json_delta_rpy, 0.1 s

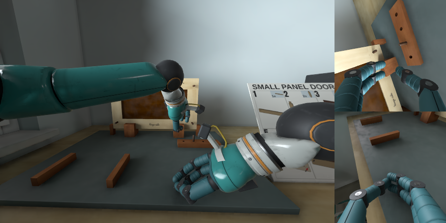R 416 -16 35, 30 70 -65, 92 -38 2, 0, tips 0 -7 144, 12 2 146, -12 1 143. L 636 -36 111, 70 -22 -68, -59 36 -72, 20, tips 0 19 146, 12 -18 147, -12 -18 147. Base. Head 3 10. Camera 200 4 237, 98 5 -18, 5 -100 0

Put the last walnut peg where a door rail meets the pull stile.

{"left": {"position": {"x": -0.2, "y": -8.6, "z": -1.0}, "rotation": {"roll": 2.6, "pitch": 0.5, "yaw": -3.0}}}
